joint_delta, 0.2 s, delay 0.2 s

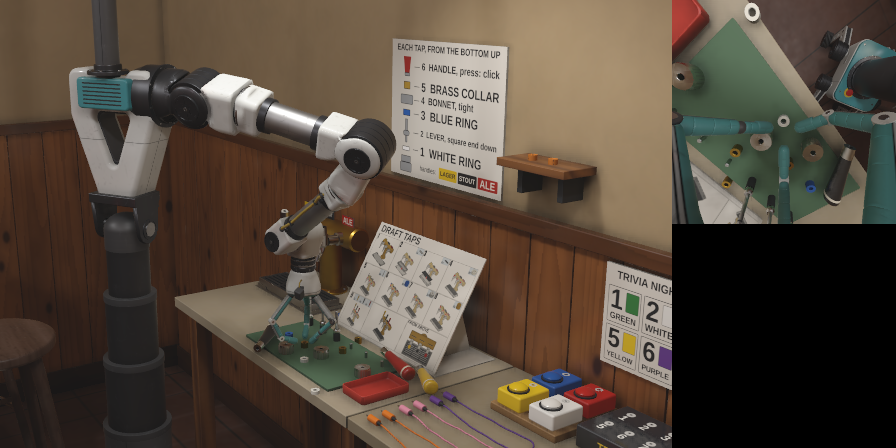R joints 17 81 -87 130 26 -52 -8, 204 -354 39, 0 1 -100, 15 99 1, 32, tips 0 -23 167, 19 11 168, -19 11 168. Torso joints 528. Base. Camera -1595 -1310 882, 87 42 -25, 43 -90 0

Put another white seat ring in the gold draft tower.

R484447496425482525503501t500500500i500501500m500500500 B500500500
